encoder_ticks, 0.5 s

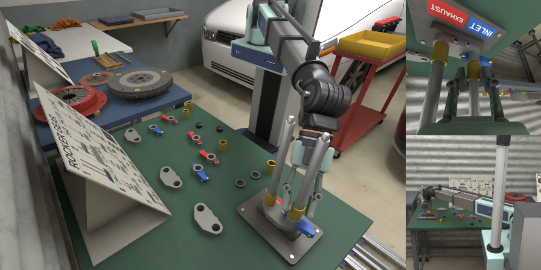R joints -48 87 167 167 -14 -54 24, 701 651 857, 51 28 -81, -48 88 1, 35. Torso joints 586. Camera 1031 759 1264, -49 -63 -60, -78 62 -2
1505,3043,167,167,1894,1435,2322,35,586

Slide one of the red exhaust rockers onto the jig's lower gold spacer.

1499,3057,155,155,1894,1421,2322,35,586
